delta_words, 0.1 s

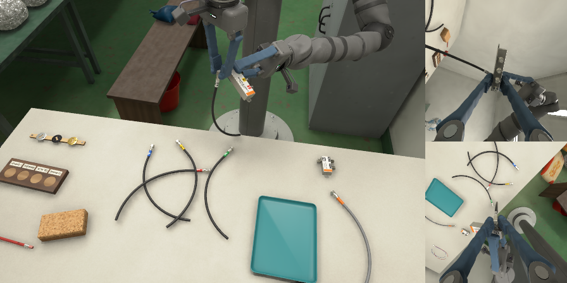R 3 457 574, -4 100 -3, -65 0 76, 10. L 37 475 593, -74 -25 -62, 43 -89 -15, 16. Camera 753, -3 78 62, 100 4 0

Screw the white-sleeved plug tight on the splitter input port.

R right 0 tipaway 0 close 10 L up 1 tipaway 0 close 16
